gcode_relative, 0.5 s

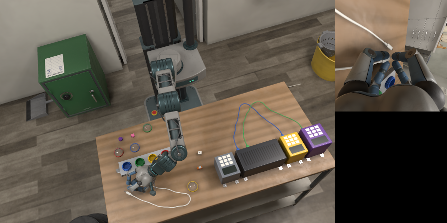R 659 -370 817, -2 -77 -64, -72 -44 54, 17, tips 0 -19 157, 16 0 156, 0 16 156, -19 0 157. Base. Camera 1169 -155 2186, -53 4 -84, 26 96 -12

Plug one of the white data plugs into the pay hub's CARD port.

G91 G1 X5.4 Y1.8 Z-10.1 A-0.3 B-0.1 C4.1 S14.1
M100 (thumb) 0.0 1.7 -0.7
M100 (index) 0.4 0.0 -0.6
M100 (middle) 0.0 -0.3 -0.7
M100 (ring) -1.3 0.0 0.0
